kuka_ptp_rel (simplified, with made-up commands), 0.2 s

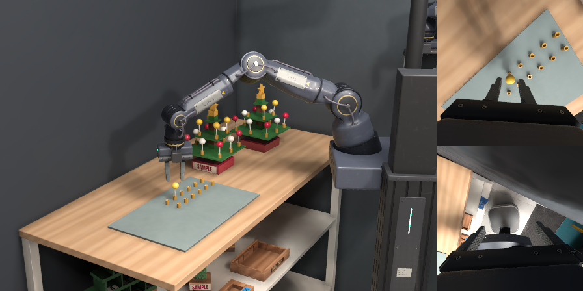R joints -24 9 5 103 -18 79 35, 357 -118 360, 0 0 -100, 0 -100 0, 110. L joints 98 49 -28 51 39 68 -108, -104 766 94, 11 4 -99, 29 -96 0, 37. Torso joints 573. Base. Camera -2098 464 962, 93 7 -35, 8 -100 0

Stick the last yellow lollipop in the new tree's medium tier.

R: PTP_REL {A1 -0.03, A2 0.02, A3 0.02, A4 -0.02, A5 -0.01, A6 0.02, A7 0.05}
L: PTP_REL {A1 0.17, A2 2.11, A3 0.67, A4 -0.29, A5 0.43, A6 -1.88, A7 -0.29}
